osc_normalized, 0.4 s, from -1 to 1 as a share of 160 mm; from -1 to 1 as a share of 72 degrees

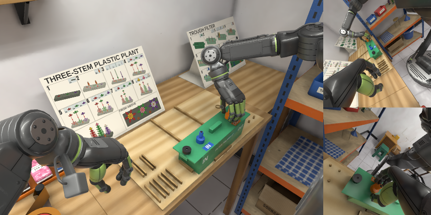R 412 -311 116, -1 1 -100, -100 2 1, 34, tips 15 22 124, 21 71 125, 4 71 125, -13 72 122, -28 73 109. L 389 184 201, -1 0 -100, -1 100 0, 20, tips 15 -30 124, 24 -64 126, 6 -65 126, -10 -40 66, -21 -39 60. Base. Camera 110 300 614, 59 -54 -60, -67 -74 0

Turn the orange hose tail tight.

[0.000, 0.004, -0.010, 0.000, 0.003, 0.393, 0.29, 0.000, 0.000, 0.000, 0.000, 0.000, 0.000, 0.000, 0.000, 0.000, 0.000, 0.000, 0.000, 0.000, 0.000, 0.000, -0.002, 0.005, 0.000, 0.000, 0.000, 0.000, 0.59, 0.000, 0.000, 0.000, 0.000, 0.000, 0.000, 0.000, 0.000, 0.000, 0.000, 0.000, 0.000, 0.000, 0.000, 0.000, 0.000, 0.000, 0.000]
